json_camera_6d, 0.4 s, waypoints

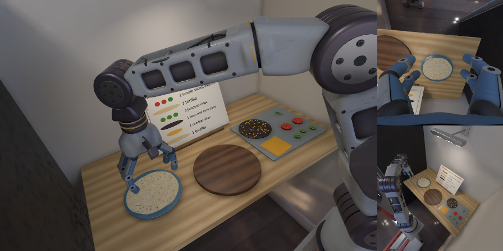R -96 123 567, 14 81 57, -81 42 -40, 93, tips 18 -57 147, 18 53 147, -18 53 147, -18 -53 147. Camera 698, -14 -81 -57
{"arm": {"position": [-0.096, 0.123, 0.567], "rotation": [0.569, 0.401, -0.718, -0.810, 0.425, -0.404], "gripper": 0.093, "thumb": [0.018, -0.057, 0.147], "index": [0.018, 0.053, 0.147], "middle": [-0.018, 0.053, 0.147], "ring": [-0.018, -0.053, 0.147]}}

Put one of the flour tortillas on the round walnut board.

{"arm": {"position": [-0.173, 0.092, 0.631], "rotation": [0.542, 0.420, -0.728, -0.829, 0.409, -0.382], "gripper": 0.066, "thumb": [0.018, -0.044, 0.147], "index": [0.018, 0.035, 0.147], "middle": [-0.018, 0.035, 0.147], "ring": [-0.018, -0.035, 0.147]}}
